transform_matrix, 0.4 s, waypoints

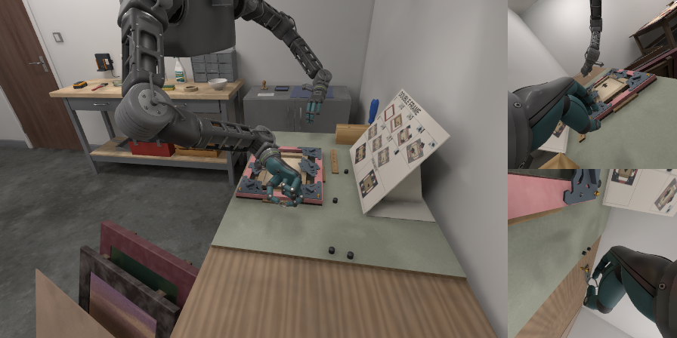R 445 -322 941, 18 -91 -37, 96 25 -14, 8, tips 17 30 107, 18 62 108, 7 45 63, -10 43 56. L 347 261 957, 5 -40 -92, -12 91 -40, 18, tips 15 -30 125, 23 -63 125, 7 -63 125, -10 -40 66. Base. Camera 646 -840 1392, -41 75 -52, 89 45 -5
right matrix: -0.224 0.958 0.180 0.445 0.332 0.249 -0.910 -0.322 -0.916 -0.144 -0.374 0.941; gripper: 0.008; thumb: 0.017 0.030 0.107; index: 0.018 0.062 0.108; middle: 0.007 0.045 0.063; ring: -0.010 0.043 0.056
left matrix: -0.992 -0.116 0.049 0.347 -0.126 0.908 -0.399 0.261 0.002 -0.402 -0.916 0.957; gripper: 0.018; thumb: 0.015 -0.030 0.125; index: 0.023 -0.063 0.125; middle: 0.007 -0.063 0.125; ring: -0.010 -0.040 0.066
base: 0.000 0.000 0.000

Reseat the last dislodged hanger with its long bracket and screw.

right matrix: -0.306 0.915 0.264 0.453 0.204 0.334 -0.920 -0.348 -0.930 -0.228 -0.289 0.945; gripper: 0.000; thumb: 0.018 0.034 0.105; index: 0.018 0.058 0.106; ring: -0.010 0.042 0.056
left gripper: 0.017; thumb: 0.015 -0.031 0.124
